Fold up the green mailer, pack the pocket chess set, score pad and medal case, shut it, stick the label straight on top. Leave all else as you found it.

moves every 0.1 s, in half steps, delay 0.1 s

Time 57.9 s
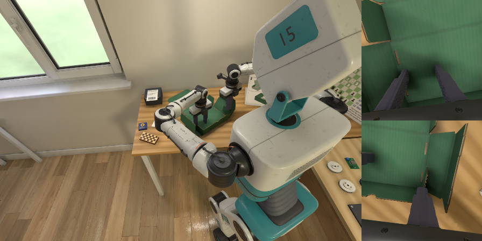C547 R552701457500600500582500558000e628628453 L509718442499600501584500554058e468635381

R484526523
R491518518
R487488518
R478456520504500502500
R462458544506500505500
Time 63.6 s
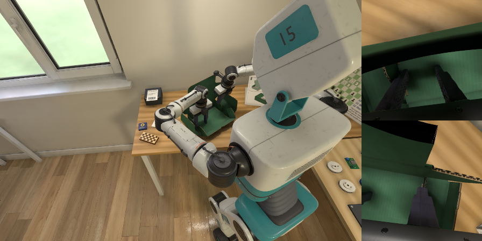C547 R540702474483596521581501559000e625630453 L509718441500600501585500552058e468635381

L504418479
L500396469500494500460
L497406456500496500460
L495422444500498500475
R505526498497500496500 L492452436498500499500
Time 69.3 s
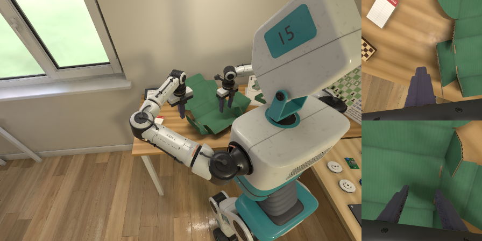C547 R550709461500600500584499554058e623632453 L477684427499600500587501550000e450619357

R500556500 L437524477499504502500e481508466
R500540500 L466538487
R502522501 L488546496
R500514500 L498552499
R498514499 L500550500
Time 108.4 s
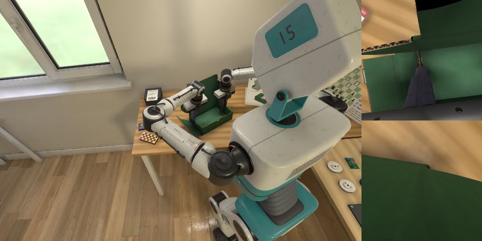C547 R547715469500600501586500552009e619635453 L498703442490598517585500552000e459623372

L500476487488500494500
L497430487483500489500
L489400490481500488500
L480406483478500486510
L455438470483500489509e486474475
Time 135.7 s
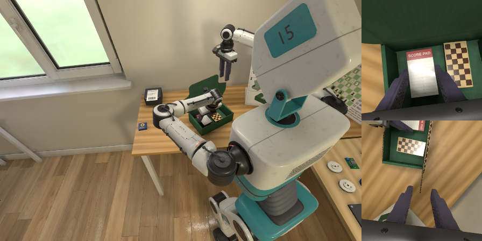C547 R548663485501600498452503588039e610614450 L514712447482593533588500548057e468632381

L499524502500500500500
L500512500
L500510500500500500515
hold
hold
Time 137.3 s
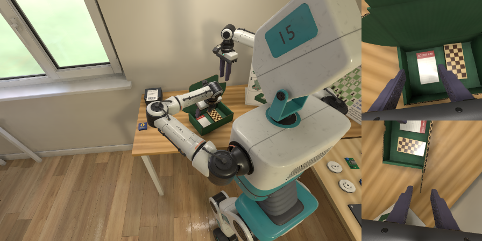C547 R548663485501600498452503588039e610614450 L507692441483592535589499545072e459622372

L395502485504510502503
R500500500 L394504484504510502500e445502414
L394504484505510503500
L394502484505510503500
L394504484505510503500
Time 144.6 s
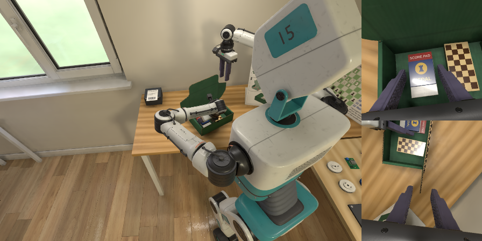C547 R548663485501600498452503588039e610614450 L514713447475585546588500548069e467637380

hold
L501492498
L505456489
Re500498500 L510416480e493450496
Re500498500 L508400479499504502500e490438493
L502404479497510501489e484444483
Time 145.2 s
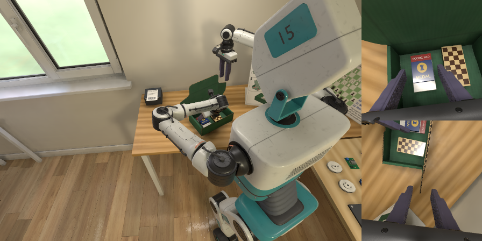C547 R548663485501600498452503588039e610614450 L515701444475585547588500547069e466632379

L486424479487526503500e466452465
L469442482479544505479
L462450483479554505500
L460454482479556505470
L459454484479554507500
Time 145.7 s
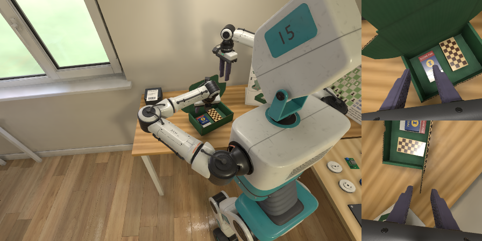C547 R548663485501600498452503588039e610614450 L509682439488590541599507513039e457620369

L461454485477554506491
L461456489477556506500
L461460494479556507500
L461464503479556507500
L461466510479554507500
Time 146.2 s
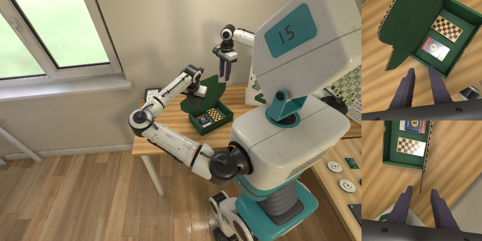C547 R548663485501600498452503588039e610614450 L497669436501597522589509455030e452615361

L464470518479554507500e525482531
L465474525479554505504e532484539
L466480532482548504500e539488547
L468488537486540506510e545490549
L469496545490534506500
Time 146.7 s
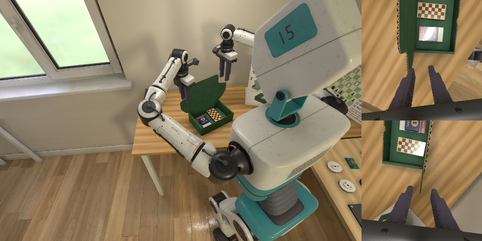C547 R548663485501600498452502588039e610614450 L487663443503600503558500419030e462612372

L472500546493526505500
L482504531496514504500
hold
hold
L498500499502500501500
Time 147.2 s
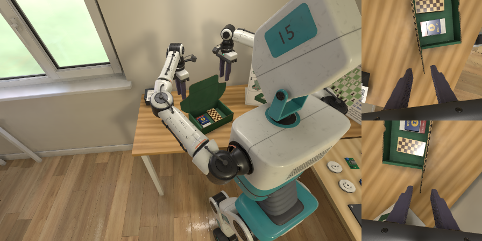C547 R548663485501600498452503588039e610614450 L484663450501600498548498412040e469612379

L499500502
hold
hold
hold
R501502498 L500502496
R502508496502500501495 L499506493500498500495
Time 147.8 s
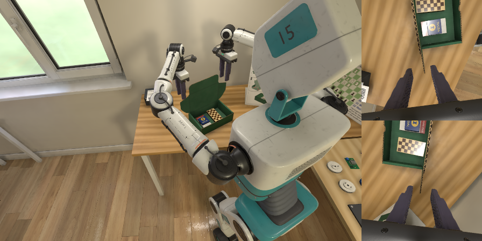C547 R548663485501600498452503588039e610614450 L484663450501600499547498412040e469612379

R502526496 L500526496
R501546498500498500490 L501548498500500500490
R501556498 L499558497
R501554498 L500552500
R501532498 L501532498
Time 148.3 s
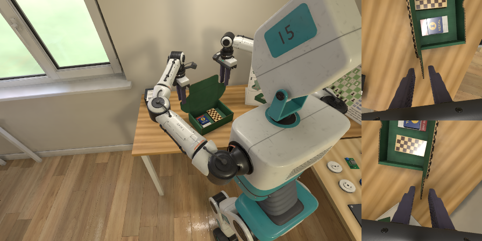C547 R548675484501600498451502587029e614620451 L484675449501600499548498412030e465618377

R500510500
L500500500
R500500500500500500470 L500498500500500500470
hold
L500500500
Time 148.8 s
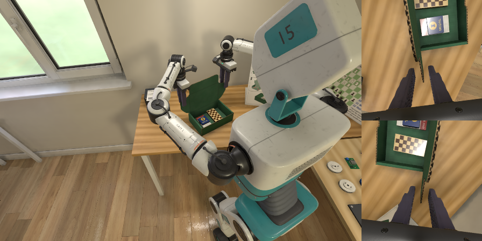C547 R548676484501600498451502587029e614620452 L484676449501600499548498412030e465618377

hold
hold
hold
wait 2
R503500495500516500500 L503500495500484500500e498492499
R505500489499534497500e507490499 L507500490500466500500
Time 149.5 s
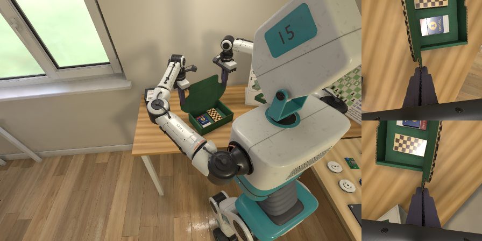C547 R548676484501600498453502588002e615621452 L484676449501600499549498413002e465618377

R506498483499548497500e512490499 L512500486498452499500
R505498478499560497500 L517500484498442499500
R502498474501568498500 L522500484499432502500
R501500471501570498500 L525500486499428502500
R498500468502572501500 L527500487502428501500e495490493
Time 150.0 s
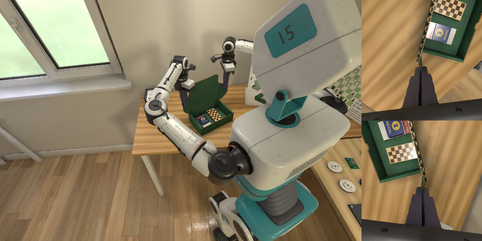C547 R550676479500600499504501600002e619620452 L488676445501600499587499450002e463617374

R495500466504574502500 L530502486505428503500e494484490
R490502466504574504500 L532502489508426502500
R489504468505572507500 L533504492509426500500
R488504471507568508500e512492499 L531504496511430501500
R485506472508564511500 L531506496513436500500
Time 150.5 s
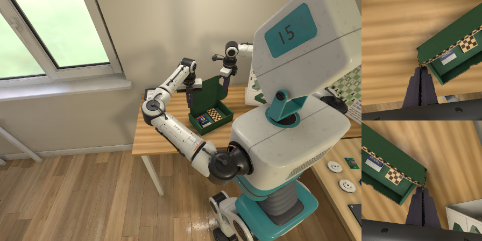C547 R548677471498600505562498579002e623619452 L495676442498600505599502511002e461615372

R489508472511554514500 L529510492519446503500
R496514473518542518500 L525514490524458505500
R505518473524524519500 L522518484529478510500
R510520476527508518500 L515522479530492515500
R512524477529500517500 L514524478529498517500e487492482
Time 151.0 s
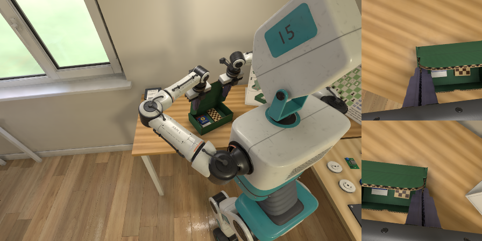C547 R547680463486596526590501544002e633620452 L502680438486596526585499553002e458613368

R511526479529500517500 L511526479529500517500
R510528480529500517500e523516498 L510528480529500517500
R509530482530500515500e515516501 L509530482529500517500
R509530482530500515500 L508532484529500517500
R507528486526500515500 L509528487528500516500
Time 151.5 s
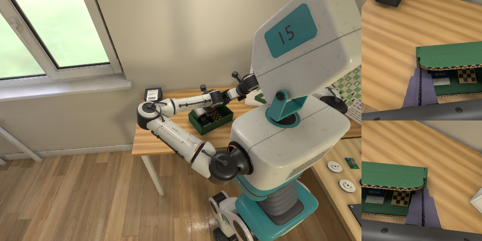C547 R550687458473582551590502544002e638624451 L505687434472582550585497552002e458614368

R505518491515498510500 L506518492516500508500
L503506499505500503500
hold
R498500499
L499500502500500500514
hold
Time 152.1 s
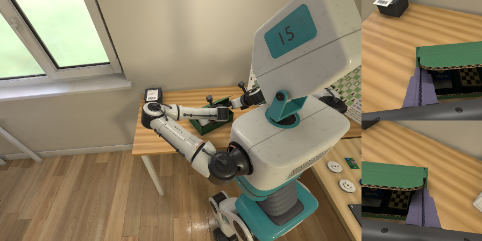C547 R551691456467572561589503545002e638629452 L506690432467572561586496551002e460618372

hold
hold
L501498498498500499500
L506488488492502498500
L510476476486504497500
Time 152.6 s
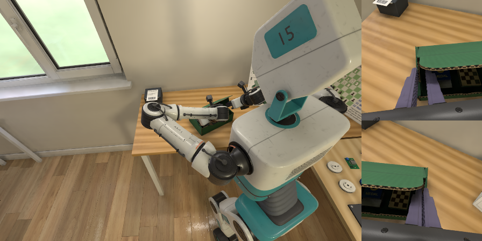C547 R551691456467572561589503545002e637629452 L507689431468574559586497551016e459617371

L510472471482506495500e493468483
L505474471480504495500e490468479
L487480473483502494500e480478465
L470486476488500494500
L463484477488500492500
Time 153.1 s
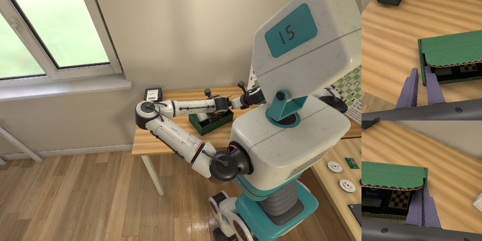C547 R551691456467572561589503545002e637628452 L506683424473583549588500548016e457611366

L468478479488500494494
L485450486486500493500
L504420493482500491484
L518404496482500491500
L530408499482500491500e528450512
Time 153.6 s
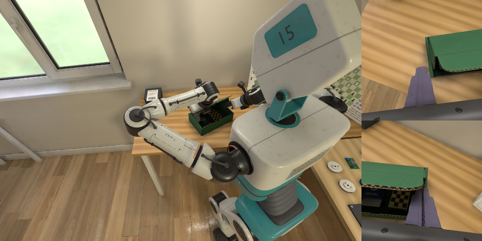C547 R551691456467572561589503545002e637628452 L502669420480591538588499548000e451607354

L550436512486500493500e540456536
L570468526488500494500e553472560
L587496537491500495500e565484575
L595512543493500496500e575490578
L594516545493500496500
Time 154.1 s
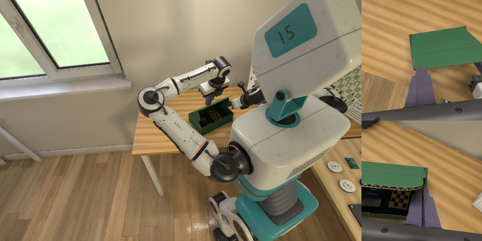C547 R551691456467572561589503545002e637628452 L520658425486595526588500548000e463597366

L584516542496500496500
L552514531497500496500
L516512517
L496512512
L495512511
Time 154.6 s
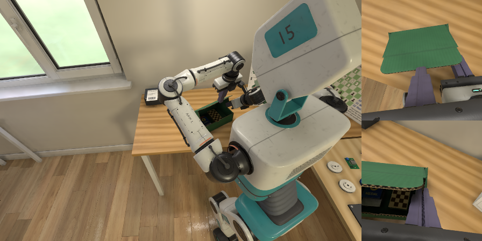C547 R551691456467572561589503545002e637628452 L534662434488597522588500548000e478598380

hold
hold
hold
R500502500499500502514
hold
hold
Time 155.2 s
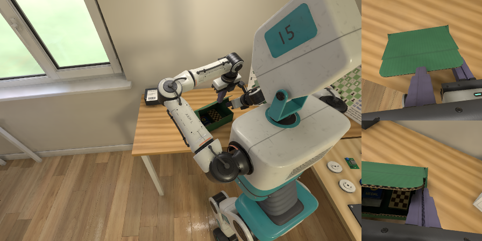C547 R551691456466572561589503545002e638629452 L534663435488597522588500548000e478599380

hold
hold
hold
R505498491497500496500
R514494478493498492500
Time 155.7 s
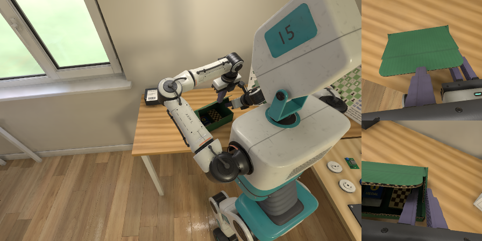C547 R551691456466572561589504545016e638629452 L534663435488597523588500548000e478599380

R520492470491494491500
R522494469491494491500
R529494483489496490500
R542494506489498490500
R551494523488500492500
